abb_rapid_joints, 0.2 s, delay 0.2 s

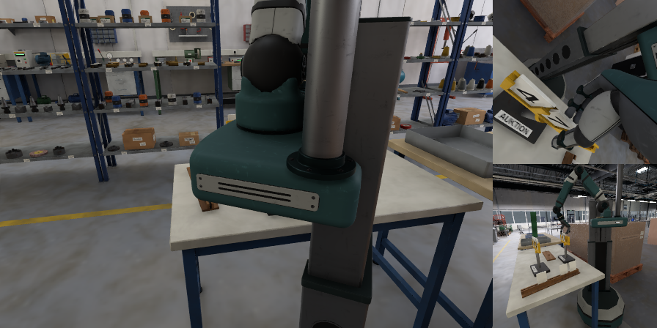R joints 86 31 118 56 151, 89 -355 263, 30 -12 -95, -45 85 -25, 23, tips 15 3 125, 21 41 115, 5 42 112. Torso joints 777. Base. Camera -104 546 552, 34 -85 -39, -93 -37 -1
MoveAbsJ [85.9,30.5,118.0,56.5,150.6], vmax, fine, tool0;
g_MoveTo 23.4;
Set_thumb [14.7,2.9,124.7];
Set_index [20.8,41.2,115.5];
Set_middle [5.0,41.6,112.0];
Set_torso [777.3];
Set_base [0.0,0.0,0.0];

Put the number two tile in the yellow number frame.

MoveAbsJ [86.3,27.4,118.9,58.7,149.2], vmax, fine, tool0;
g_MoveTo 22.7;
Set_thumb [14.7,4.0,124.7];
Set_index [20.8,41.2,115.4];
Set_middle [5.0,41.0,112.5];
Set_base [0.1,0.0,0.0];
